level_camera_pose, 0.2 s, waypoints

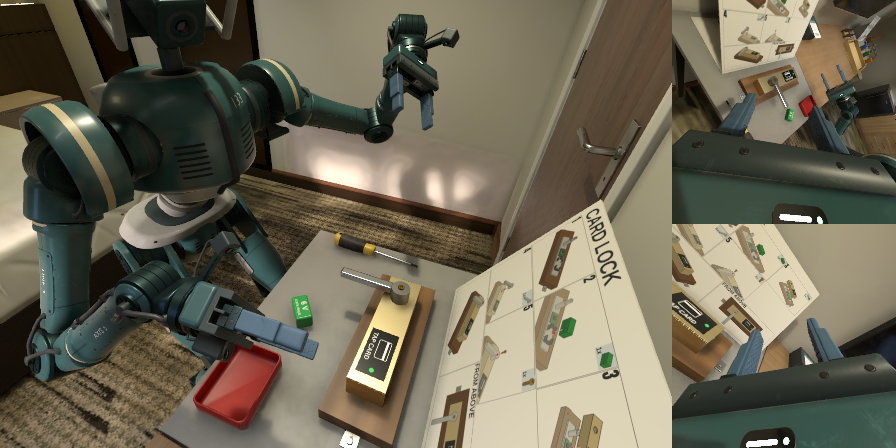R -36 330 221, 94 4 -33, -12 -89 -43, 59. L 146 206 626, -3 55 -83, -81 -50 -31, 70. Base. Camera 524, 1 59 80, 100 -1 0
R491582305594504467488411457059 L537552407497555417419450469070 B500500500

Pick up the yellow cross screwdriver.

R494580313594491466489401496059 L541553411500558418424447462070
